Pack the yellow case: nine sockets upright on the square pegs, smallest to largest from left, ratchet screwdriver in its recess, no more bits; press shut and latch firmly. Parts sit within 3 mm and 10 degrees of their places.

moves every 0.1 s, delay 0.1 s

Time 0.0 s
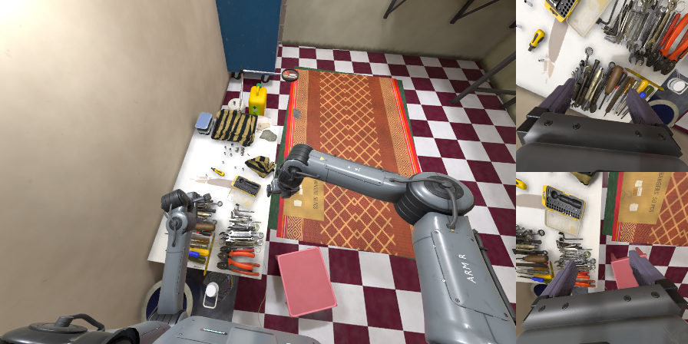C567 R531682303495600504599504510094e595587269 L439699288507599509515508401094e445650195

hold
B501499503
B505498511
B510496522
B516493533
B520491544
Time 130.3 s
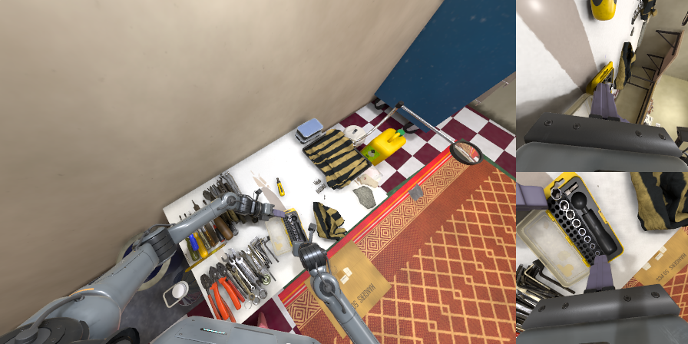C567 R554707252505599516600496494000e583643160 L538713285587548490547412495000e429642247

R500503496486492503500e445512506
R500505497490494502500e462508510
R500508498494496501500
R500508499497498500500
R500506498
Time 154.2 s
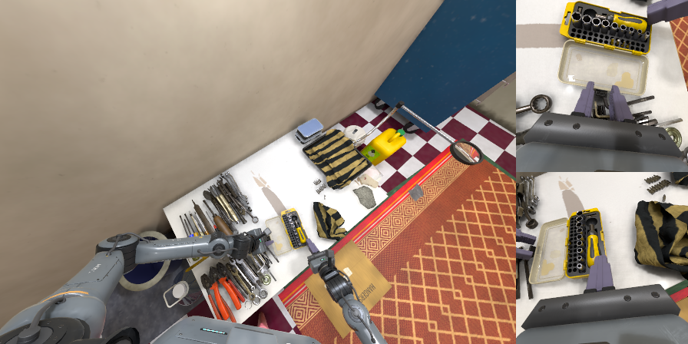C567 R564712256475563574595500532000e603625146 L521715259556581519532500405030e406637242

hold
L500500499500500500497
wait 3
L500501499500500500497
hold
L501500498500500500497
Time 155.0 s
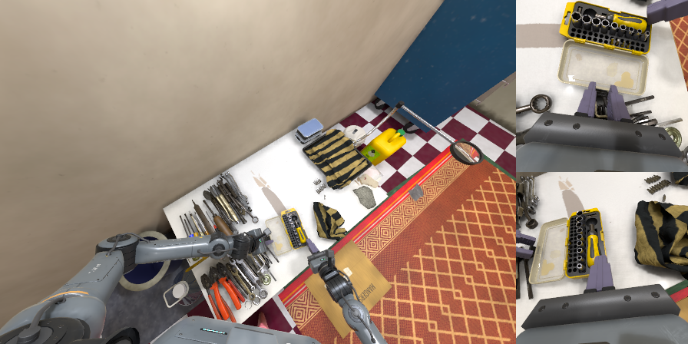C567 R564712256475563574595500532000e603625146 L520715259556581519532500405024e406637242

hold
L500500499500500500497
L500500499
hold
hold
L500496499
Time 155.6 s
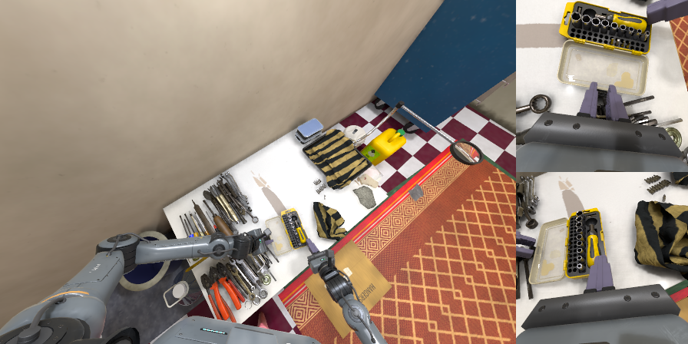C567 R564712256475563574595500532000e603625146 L521715259556581519532500405020e406637242

L500491499500501501496
L500486499499501501509
L502482500499500501500
L505478501499500502500
L509474502499500503500e507501505
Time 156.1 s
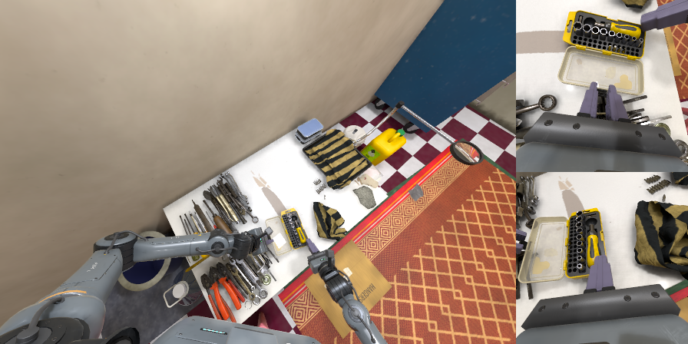C567 R564712256475563574595500532000e603625146 L521707259553583518531500405020e406636244

L515473504499500503500
L520474506499500502509
L526476508499500502500
L531479509499500503509
L534485510499500503500
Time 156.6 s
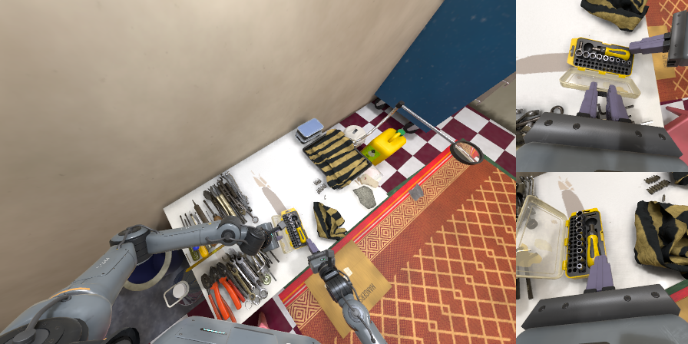C567 R564712256476563574595500531000e603626146 L532693263548586516531500405020e419639249

R501506496498500500500 L535491511499500503500
R500502498499500500500 L535497510499500504500e547505505
R500497499 L534502510499500504500
R503490497498502500500 L532507510499500503500
R506486494496504501500e501491490 L530511509499500502500
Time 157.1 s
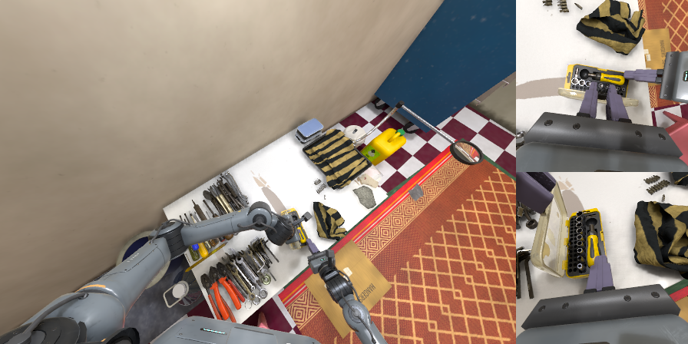C567 R564710255476563574595500530000e604624145 L551692269542590514531500405020e444640253

R510490495493508500500e497493490 L526514508499500502500
R513494497491512500500 L522517507500500502500
R514495500490513500500 L518518507500500501500
R513496500490513500500 L515520506500499501500
R513495500490513500500 L512520505
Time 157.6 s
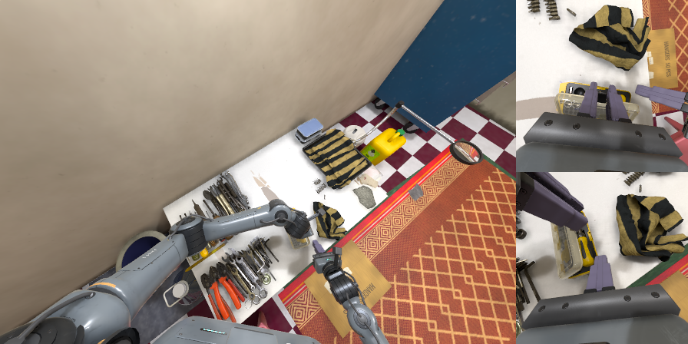C567 R571706254490575566599504510000e601623141 L563702273539591513531500405020e457637256

R513496499490513500500 L509519503500500500500
R513496499490513500500 L507518502
R513495499490513500500 L505517501
R514495499490513499500e490509504 L503515501
R513496499490513499500 L502511501
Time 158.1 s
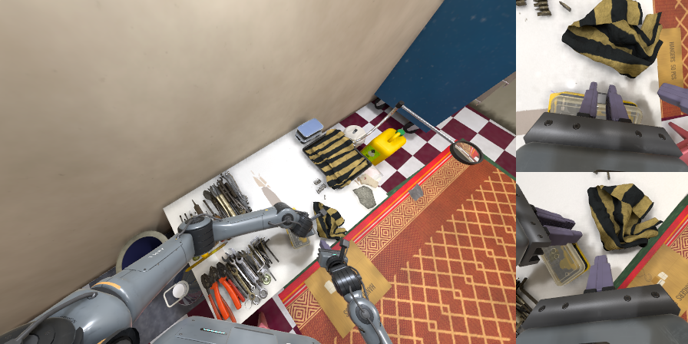C567 R579704253505586551599503484000e598626143 L566712274539591513531500405020e462636256

R512496498490512500500 L500506500
R510496499492510500500 L500502500
R507497500495506500500
hold
R500500500500501500500
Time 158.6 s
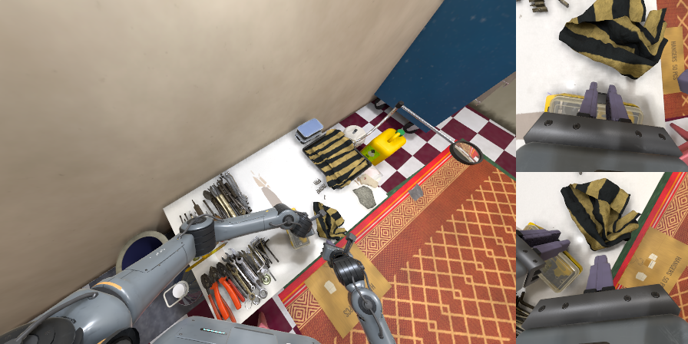C567 R583702253512591539595500470000e594630145 L567713274539591513531500405020e463636255

hold
hold
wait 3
L500501501
hold
hold
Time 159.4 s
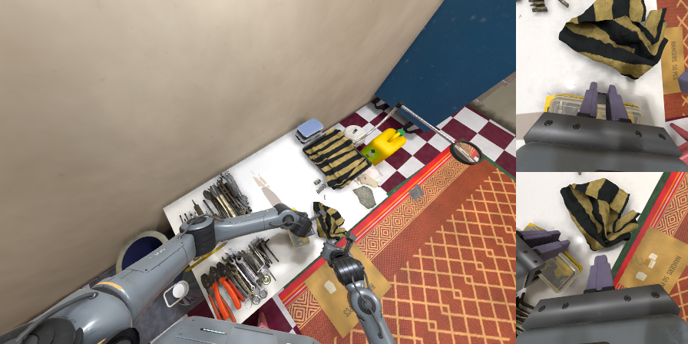C567 R583702253512591539595500469000e594630145 L567713274539591513531500405020e463636255

hold
L500500500500500500510
L500500500500500500507
hold
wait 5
L500491500501500498500e493503499
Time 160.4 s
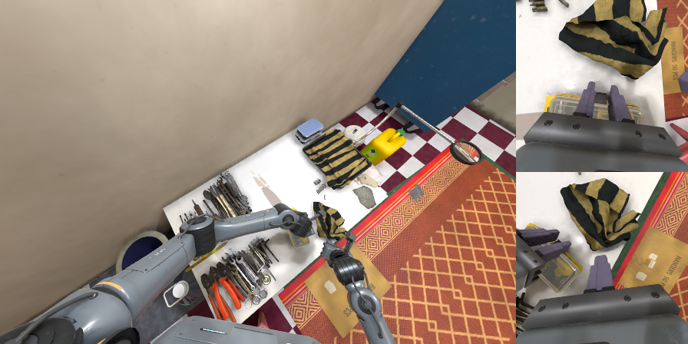C567 R583702253512591539595500469000e594630145 L567713274539591513531500405027e463636255

L500484500502500495500e485505500
L496485499503500491500
L493490497503500489500
Re517495506 L494494497502500492500
Re534490512
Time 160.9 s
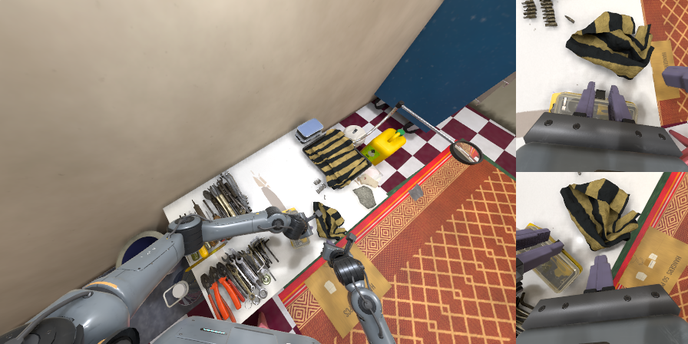C567 R582702253512591539595501469000e597629146 L564707273551584517532500405027e451638256

Re539487516
Re537487518
Re535486520
Re533486521
Re530486523
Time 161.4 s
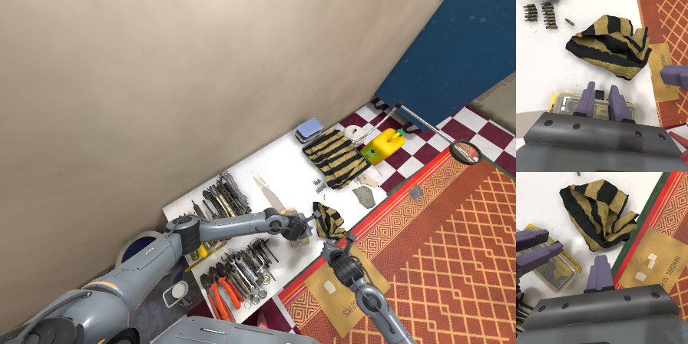C567 R583702253512591539595500469000e617622156 L565707273551584517532500405027e451638256

Re527486524
R501500500e525485524
Re522486525
Re520486524
Re517487524
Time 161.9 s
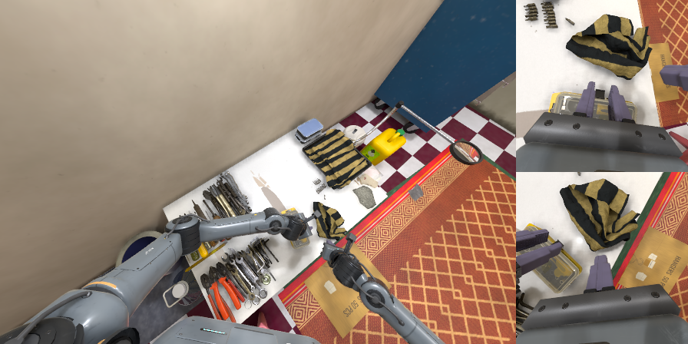C567 R583702253512591539595500469000e630614170 L565707273551584517532500405027e451638256

Re515488523
Re513489522
Re511489520
Re509490519
Re508491518
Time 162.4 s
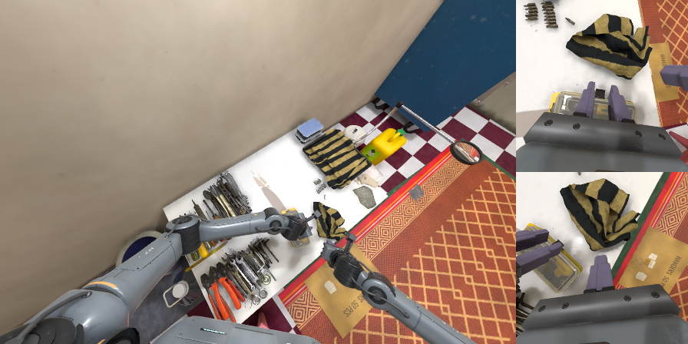C567 R583702253512591539595500469000e637608181 L565707273551584517532500405027e451638256

Re507491518
Re506491517
Re505492516
Re504493515
Re504493515
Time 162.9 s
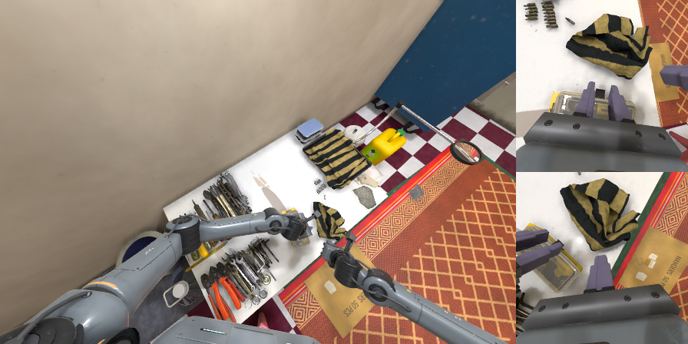C567 R583702253512591539595500469000e640603190 L565707273551584517532500405027e451638256

Re503493516
Re503493515
Re502493514
R499501501499500501500e501495514 L499500500500500499500
R497502505496505503500e499501515 L495500498502500493500
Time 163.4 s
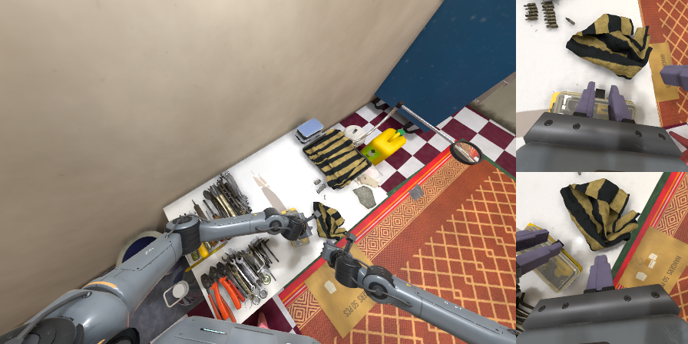C567 R583702253512591539595501469000e642599198 L565707273552584517532500405027e450638256

R494503509494510506500 L491499497504500488500
R492504511492513508500 L487498497505500486500
R492504511491513508500 L487499497505500486500
R495503511491514508500 L491503498504500490500
R496503511492514508500 L496506499502500494500
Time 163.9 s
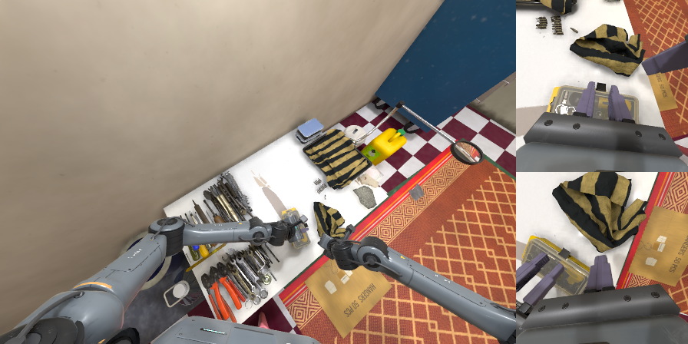C567 R579704258506597523585508448000e639605207 L559707272569569523532501405027e436639254

R496503511492514508500 L500506499
R495503511491514508500 L500506500
R493503512491513508500 L499505500
R492502512492513508500 L497505499
R492503511492513508500 L496508498
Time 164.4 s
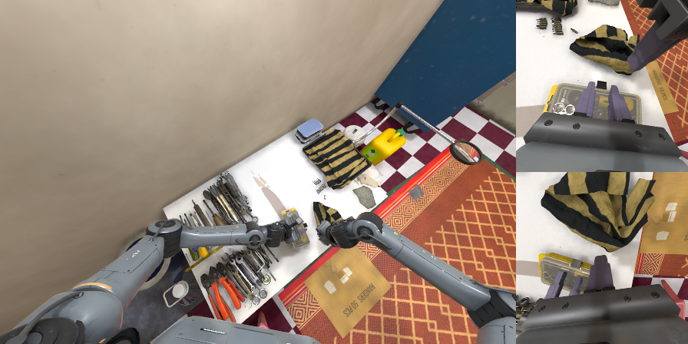C567 R576706265495600508567509427000e634610215 L559709271571566524532500405027e435640253

R492503511492513508500 L495512497
R492503511492514508500e493502516 L494514496
R492502511492514508500 L493516496
R492502511492513508500 L493517497
R492502510492513508500
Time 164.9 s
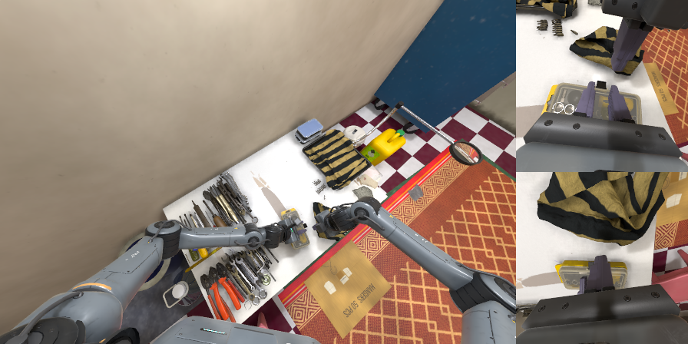C567 R572707271480598496545505411000e629612221 L559709271573564524532500405027e434640253

R492502509493512507500
R493502507494510506500
R495501503496506504500
R498500500
R499500498
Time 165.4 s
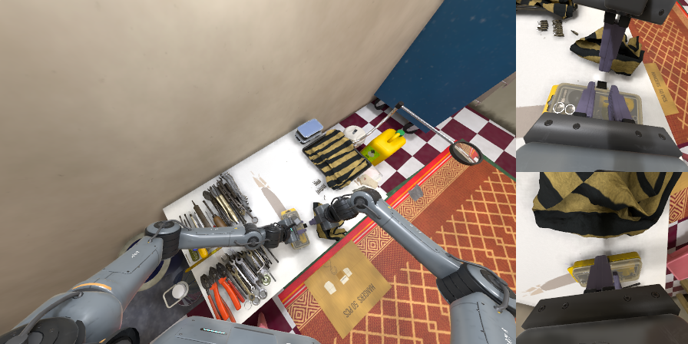C567 R570708275470595491531500405000e627614224 L559709271573564524532500405027e434640253

hold
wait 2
R498501497
R498501496
hold
hold
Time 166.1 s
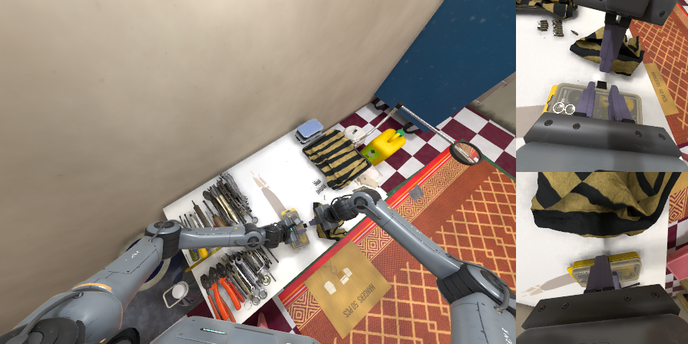C567 R570708275470595491531500405000e627614224 L559709271573564524531500405027e434640253

hold
R494506497
R491513495
R491515495
R494514496
R496512497
